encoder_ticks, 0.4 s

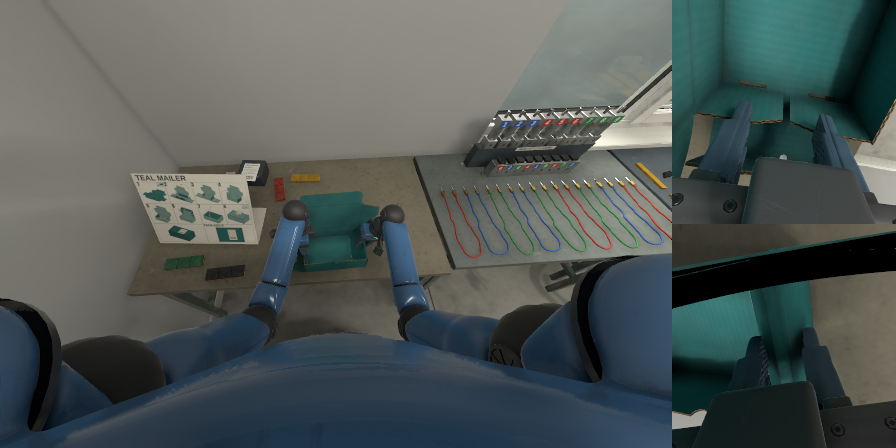R joints -1 7 92 19 -94 1, 498 -137 60, 8 33 -94, 6 -94 -33, 32. L joints -17 12 91 0 -103 -71, 493 88 83, 1 0 -100, -100 -3 -1, 54. Torso joints 727. Base. Camera 95 -7 858, 53 -4 -85, -7 -100 0
2039,2129,3094,2269,984,2055,32,1855,2190,3088,2047,872,1236,54,727,0,0,2048

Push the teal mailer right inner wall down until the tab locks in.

1981,2105,3113,2167,1067,2088,30,1858,2191,3066,2052,883,1233,54,726,0,0,2048
